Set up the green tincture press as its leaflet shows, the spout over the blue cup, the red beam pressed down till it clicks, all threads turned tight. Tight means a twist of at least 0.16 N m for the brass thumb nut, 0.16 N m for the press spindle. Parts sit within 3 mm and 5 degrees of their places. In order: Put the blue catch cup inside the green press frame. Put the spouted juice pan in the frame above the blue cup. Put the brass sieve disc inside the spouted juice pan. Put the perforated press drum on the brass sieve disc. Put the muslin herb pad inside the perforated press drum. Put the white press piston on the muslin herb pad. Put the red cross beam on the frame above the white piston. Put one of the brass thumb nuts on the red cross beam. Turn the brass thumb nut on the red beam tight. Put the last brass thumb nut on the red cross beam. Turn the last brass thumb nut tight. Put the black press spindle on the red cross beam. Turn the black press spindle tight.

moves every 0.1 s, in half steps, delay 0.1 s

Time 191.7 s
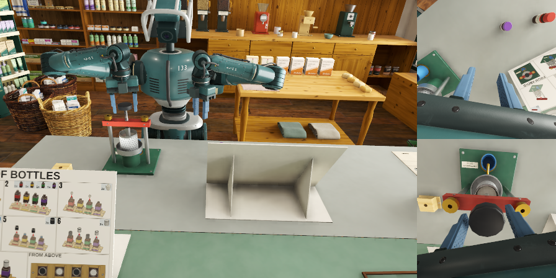C528 R423608506500600500588500548064e353572527 L495614512500600500573500431040e564577530

R500500500500456500460
R500500500500522500460e500488504
R499500498500574500460
R499500498500600500490
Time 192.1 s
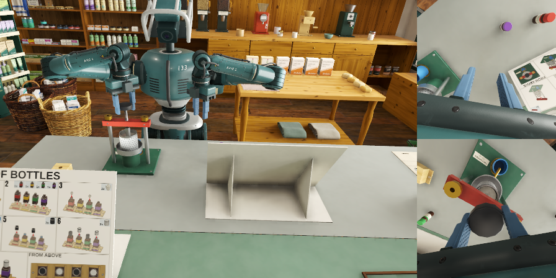C528 R424608506500600500579500562052e353572527 L495614512500600500573500431040e564577530

R499500498500610500490
R499500498500612500490e498478510
R499500498500614500500
R499500498500614500500
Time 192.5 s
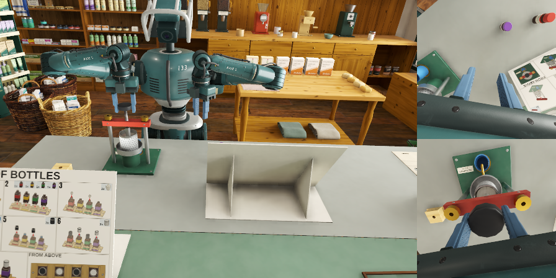C528 R423608506500600500599500486052e353568529 L495613512500600500573500431040e564577530

R499500498500612500500e501476511
R499500498500612500500
R499500498500612500500
R499500498500612500500e503478510
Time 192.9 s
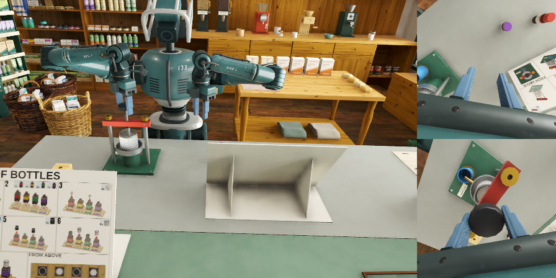C528 R423608506500600500556500417052e352564530 L495614512500600500573500431040e564577530

R499500498500612500500
R500500500500614500500e504476512
R501500497500614500500
R501500497502612499500e505474513
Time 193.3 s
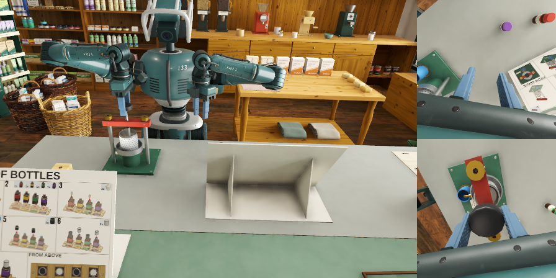C528 R423608506500600500477500403052e353560533 L495614512500600501573500431040e564577530

R501500497502612499500
R502500499502612499500
R502500499502612499500e505476513
R502500499502612499500
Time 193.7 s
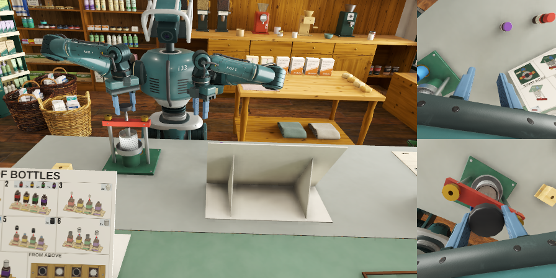C528 R423609506500600500413500451052e354554536 L495614512500600500573500431040e564577530

R502500499502612499500
R502500499499612498500e505474515
R502500499499612498500
R502500499500612500500e509470518
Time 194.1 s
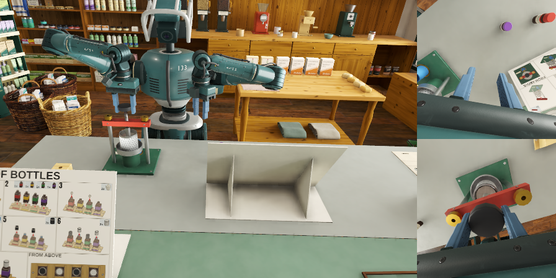C528 R423609506500600500405500532052e355549538 L495613512500600500573500431040e564577530

R502500499500612500500
R502500499499612498500e513470521
R502500499500610500500
R502500499500610500500
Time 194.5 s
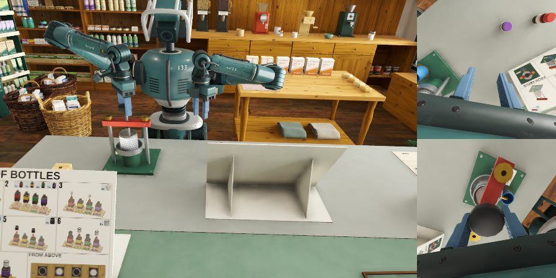C528 R423609506500600500459500591052e358543542 L495614512500600501573500431040e564577530

R502500499500612500500e518468522
R502500499500604500500
R502500499500566500500
R502500499500524500500
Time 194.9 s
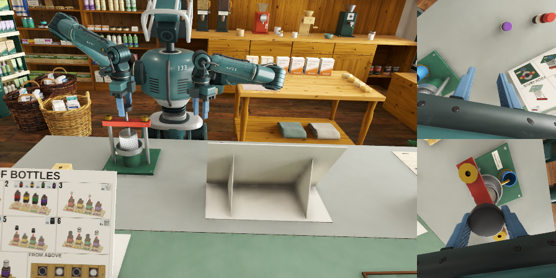C528 R423609506500600500534500594052e361537546 L495614512500600500573500431040e564577530

hold
hold
R502500499500478500512
R502500499500450500500
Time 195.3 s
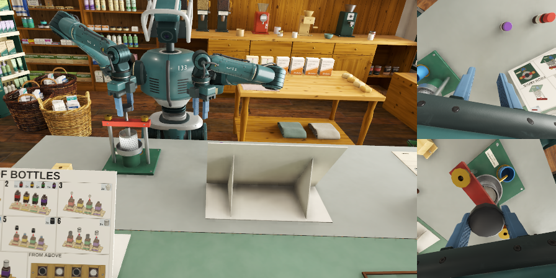C528 R423609506500600500537500593052e361538546 L495614512500600500573500431040e564577530

R500500500500420500500e487520487
R498500501500400500500
R498500501500390500500
R499500498500388500500e486530480
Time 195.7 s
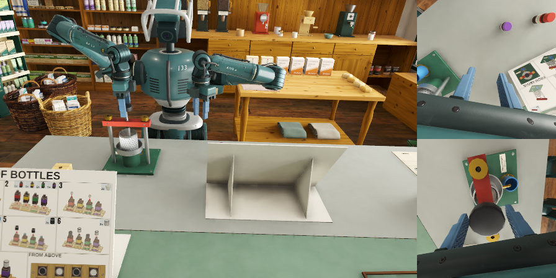C528 R423609506500600500476500597064e358544542 L495614512500600500573500431040e564577530

R499500498500390500500
R500500500500390500500
R500500500500388500500e490526485
R500502500500388500500
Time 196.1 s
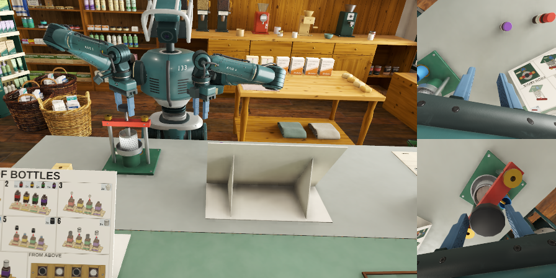C528 R423609506500600500412500548064e355550538 L495614512500600500573500431040e564577530

R500500500500388500500
R500500500500388500500e491524487
R500500500499388498500
R500500500500388500500e495520489
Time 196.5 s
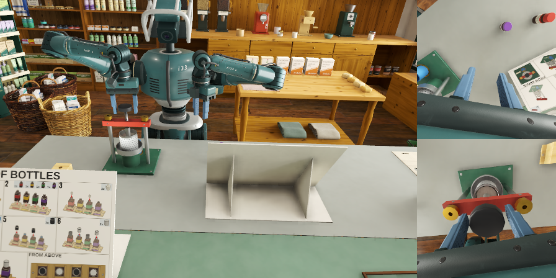C528 R423609506500600500405500468064e354555535 L495613512500600500573500431040e564577530

R500502500500390500500
R500500500500390500500
R498500501500388500500e497520490
R500500500500388500500
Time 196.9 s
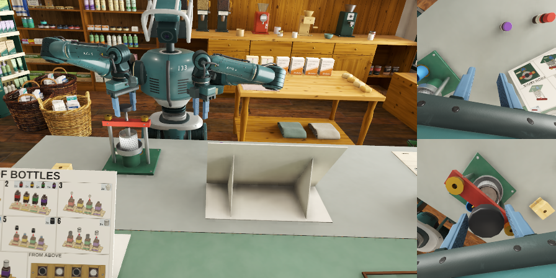C528 R423609506500600500460501409064e353560533 L495614512500600500573500431040e564577530

R500500500498388501500
R500500500500388500500e497518490
R500502500500388500500
R500500500500388500500
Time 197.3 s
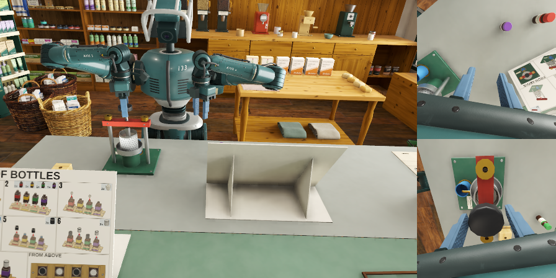C528 R423609506500600500540500409064e353564530 L495613512500600500573500431040e564577530

R500500500500388500500e500520491
R500500500500390500500
R500500500500388500500e501516493
R500502500500388500500
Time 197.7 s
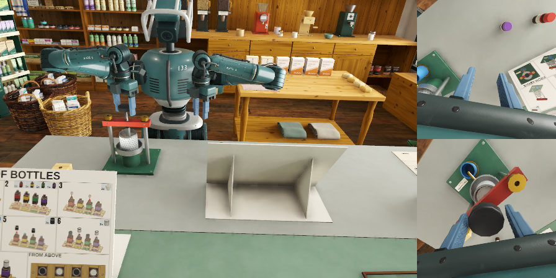C528 R423609506500600500595500468064e353569528 L495614512500600500573500431040e564577530

R500500500500388500500
R500500500500388500500e501516493
R500500500500388500500
R500500500500400500460
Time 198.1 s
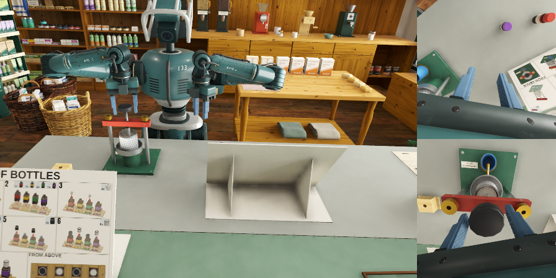C528 R423609506500600500588500548064e353573527 L495613512500600500573500431040e564577530

R500502500500456500460
R500502500500522500460e497494504
R500500500500572500460
R499500498500600500490
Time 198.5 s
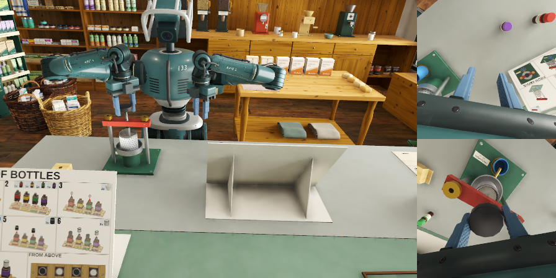C528 R424609506500600500579500562052e353573526 L495614512500600500573500431040e564577530

R499500498500612500490e496482509
R499500498500612500490
R500500500500612500500e497474513
R500500500500612500500
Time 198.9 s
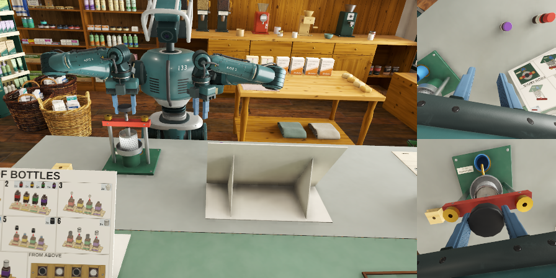C528 R423609506500600500599500486052e353569528 L495614512500600500573500431040e564577530

R500500500500612500500
R500500500500612500500
R500500500500612500500e501478511
R502500499500612500500
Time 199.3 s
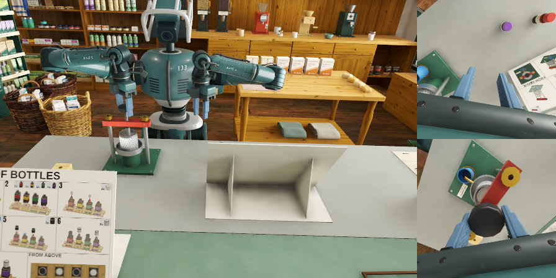C528 R423610506500600500556500417052e352565530 L495614512500600501573500431040e564577530

R502500499500612500500
R502500499500612500500e503476510
R502500499500612500500
R502500499500612500500
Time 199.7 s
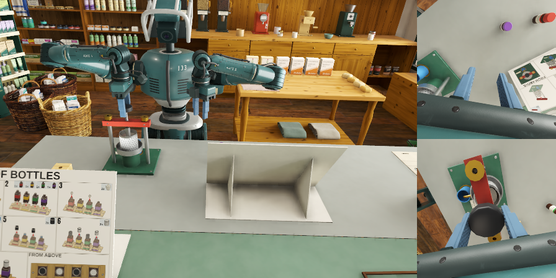C528 R423610506500600500477500403052e353560533 L495613512500600500573500431040e564577530

R501500497500612500500e505476513
R501500497500612500500
R501500497500612500500
R501500497500612500500e506474512
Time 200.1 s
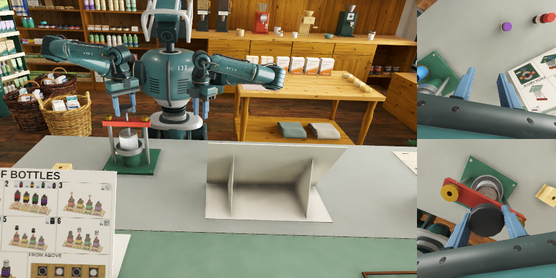C528 R423610506500600500413500451052e353556535 L495614512500600500573500431040e564578530

R501500497500612500500
R501500497500612500500e509472513
R501500497500612500500
R501500497500612500500e510472515
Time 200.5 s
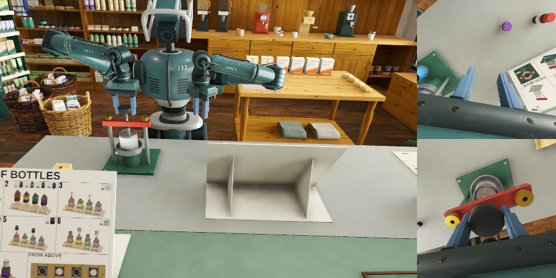C528 R423610506500600500405500531052e355550538 L495613512500600500573500431040e564577530

R501500497500612500500
R501500497500612500500e513470518
R501500497500612500500
R502500499500612500500e516470519
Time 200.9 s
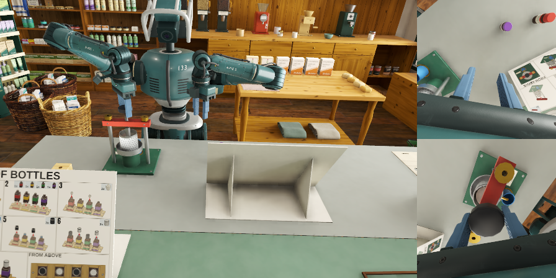C528 R423610506500600500459500591052e358544542 L495614512500600500573500431040e564577530

R502500499500612500500
R502500499502604499500e522466520
R502500499502566499500
hold
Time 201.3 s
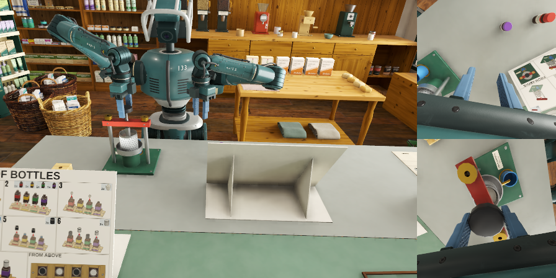C528 R423611506500600500534500594052e361538545 L495613512500600500573500431040e564577530

hold
hold
R502500499500478500512
R502500499500452500500
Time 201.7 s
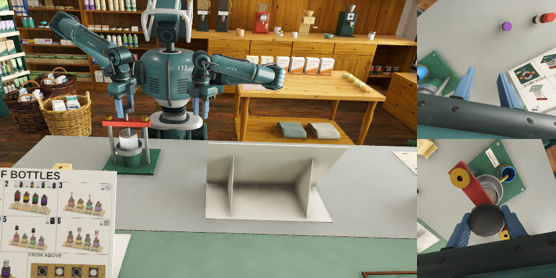C528 R423611506500600500537500593052e361538545 L495614512500600500573500431040e564577530

R500500500502422499500e486522485
R498500501502400499500
R500500500500392500500
R500500500500390500500e487530482
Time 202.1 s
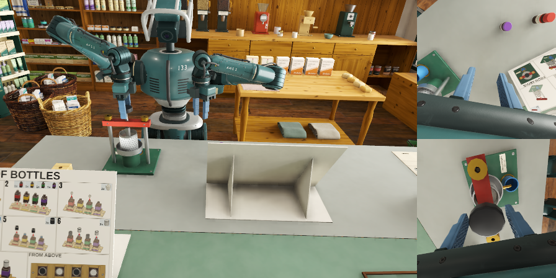C528 R423611506500600500477500597064e358544541 L495614512500600500573500431040e564577530

R500500500500390500500
R500500500500390500500
R498500501500390500500e490524485
R497502499500390500500
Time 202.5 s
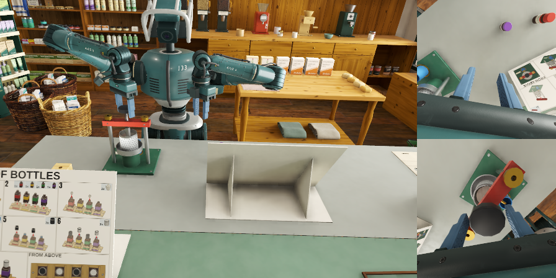C528 R424610506500600500413500550064e355550538 L495614512500600500573500431040e564577530

R500502500500390500500
R500500500500390500500e494524488
R500500500500390500500
R500500500500390500500e495520491
